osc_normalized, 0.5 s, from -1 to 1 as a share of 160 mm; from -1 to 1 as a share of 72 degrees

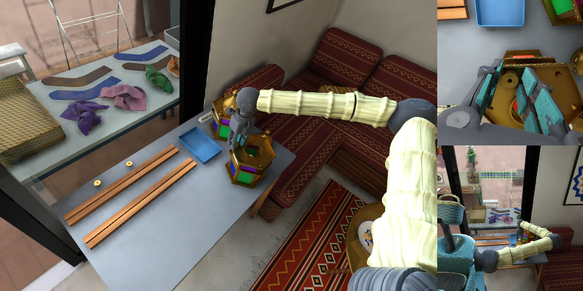R 662 -466 192, 0 0 -100, -20 -98 0, 33. Base. Camera 278 83 948, 42 -48 -77, -63 -76 13

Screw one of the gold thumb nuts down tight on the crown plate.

[0.002, 0.003, -0.003, 0.003, -0.001, 0.752, 0.41, 0.000, 0.000, 0.000]
